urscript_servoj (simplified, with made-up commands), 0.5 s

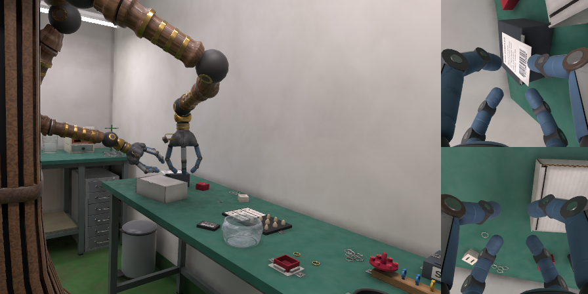R joints 24 66 -113 99 57 -76 19, 553 1 977, 6 -5 -100, 40 92 -2, 58, tips 0 -39 179, 38 0 179, 0 39 179, -38 0 179. L joints -25 -31 27 106 44 -18 12, 549 330 937, 88 -13 -47, -43 -65 -63, 56, tips 0 38 179, 38 0 179, 0 -38 179, -38 0 179. Torso joints 618. Base. Camera -51 -1320 1270, 51 85 -12, 86 -51 6
right: servoj([0.4232, 1.1488, -1.9771, 1.7362, 0.9993, -1.3195, 0.3326])
right: rq_move(180)
right: set_thumb([0.000, -0.039, 0.179])
right: set_index([0.038, 0.000, 0.179])
right: set_middle([0.000, 0.039, 0.179])
right: set_ring([-0.038, 0.000, 0.179])
left: servoj([-0.4313, -0.5481, 0.4722, 1.8518, 0.7624, -0.3183, 0.2041])
left: rq_move(182)
left: set_thumb([0.000, 0.038, 0.179])
left: set_index([0.038, 0.000, 0.179])
left: set_middle([0.000, -0.038, 0.179])
left: set_ring([-0.038, 0.000, 0.179])
set_torso([0.618])
set_base([0.000, 0.000, 0.0000])

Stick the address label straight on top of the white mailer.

right: servoj([0.4235, 1.1492, -1.9772, 1.7371, 0.9989, -1.3200, 0.3332])
right: rq_move(179)
right: set_index([0.039, 0.000, 0.179])
left: servoj([-0.5052, -0.5077, 0.5071, 1.7468, 0.8058, -0.2676, 0.1651])
left: rq_move(208)
left: set_thumb([0.000, 0.028, 0.179])
left: set_index([0.028, 0.000, 0.179])
left: set_middle([0.000, -0.026, 0.179])
left: set_ring([-0.027, -0.001, 0.179])
set_base([0.000, 0.000, -0.0003])
